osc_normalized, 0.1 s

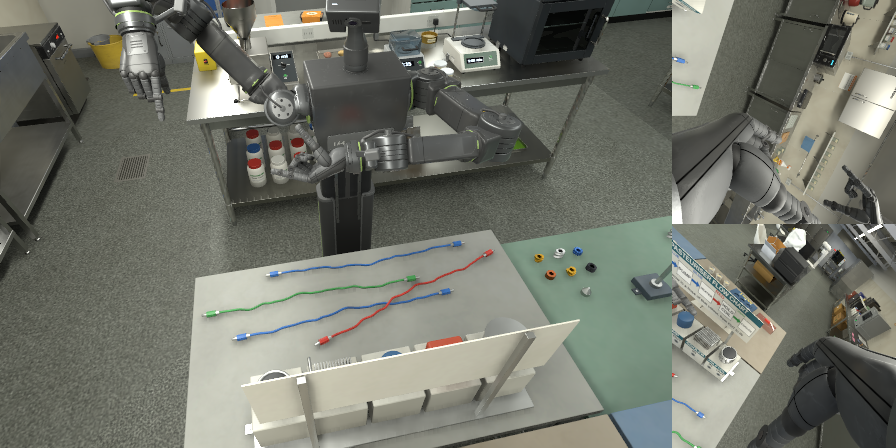R 346 -435 1562, 0 0 -100, 100 0 0, 61, tips 13 -11 103, 13 89 104, 5 36 62, -9 33 56, -18 33 50. L 431 -223 1475, -33 -79 51, -23 59 77, 60, tips 13 11 103, 13 -88 104, 5 -37 62, -9 -33 56, -18 -33 50. Base. Camera 1070 -239 1932, -68 11 -72, 19 98 -3

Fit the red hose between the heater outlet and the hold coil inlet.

[0.000, 0.000, 0.000, 0.000, 0.000, 0.000, -0.50, 0.000, 0.000, 0.000, 0.000, 0.000, 0.000, 0.000, 0.000, 0.000, 0.000, 0.000, 0.000, 0.000, 0.000, 0.000, 0.097, 0.135, 0.003, -0.175, 0.367, 0.014, -0.49, 0.000, 0.000, 0.000, 0.000, 0.000, 0.000, 0.000, 0.000, 0.000, 0.000, 0.000, 0.000, 0.000, 0.000, 0.000, 0.000, 0.000, 0.000]
